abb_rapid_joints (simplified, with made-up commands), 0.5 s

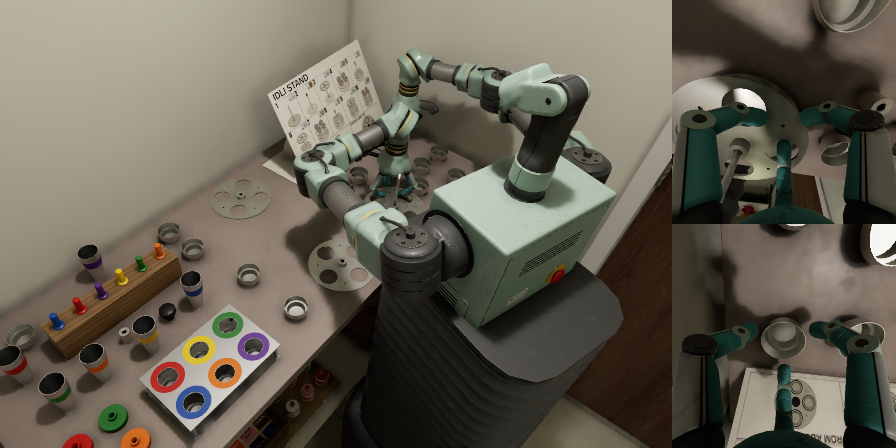R joints 87 27 -97 46 -116 98 79, 654 -296 43, 0 0 -100, 0 100 0, 66, tips 0 -41 146, 35 20 147, -35 20 147. L joints 77 -1 -85 86 -141 115 20, 451 -96 38, -2 -1 -100, 89 -45 -1, 39, tips 0 28 133, 24 -14 133, -24 -13 133. Torso joints 359. Base. Camera -311 625 969, 57 -40 -72, -54 -84 4
T_ROB_R: MoveAbsJ [86.9,26.8,-97.2,45.7,-116.1,98.3,78.7], v10, fine, tool0;
T_ROB_R: g_MoveTo 65.5;
T_ROB_R: Set_thumb [0.0,-40.8,146.3];
T_ROB_R: Set_index [35.3,20.2,146.7];
T_ROB_R: Set_middle [-35.3,20.5,146.7];
T_ROB_L: MoveAbsJ [76.8,-0.7,-84.5,85.6,-141.2,115.1,20.1], v10, fine, tool0;
T_ROB_L: g_MoveTo 39.1;
T_ROB_L: Set_thumb [0.0,27.7,132.7];
T_ROB_L: Set_index [24.1,-13.9,132.7];
T_ROB_L: Set_middle [-23.6,-13.5,132.9];
Set_torso [359.0];
Set_base [0.0,0.0,0.0];

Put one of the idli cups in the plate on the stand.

T_ROB_R: MoveAbsJ [85.7,26.5,-96.9,45.1,-116.0,97.0,79.1], v30, fine, tool0;
T_ROB_R: g_MoveTo 48.6;
T_ROB_R: Set_thumb [0.0,-33.0,146.3];
T_ROB_R: Set_index [26.5,15.5,146.8];
T_ROB_R: Set_middle [-26.9,16.0,146.8];
T_ROB_L: MoveAbsJ [82.7,1.7,-82.6,87.3,-137.1,118.6,17.7], v100, fine, tool0;
T_ROB_L: g_MoveTo 61.3;
T_ROB_L: Set_thumb [0.0,38.8,140.9];
T_ROB_L: Set_index [33.3,-19.7,140.7];
T_ROB_L: Set_middle [-33.8,-19.2,140.9];
